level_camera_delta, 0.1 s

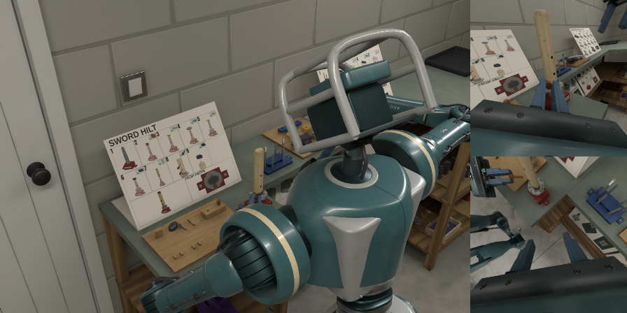R 259 783 1221, -47 88 -7, -15 0 99, 55. L 51 870 1094, 9 -3 100, 92 38 -7, 12. Base. Camera 1791, -1 55 84, 100 1 0

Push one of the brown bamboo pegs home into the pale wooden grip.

R500500500 L512502504504482505489 B500500500
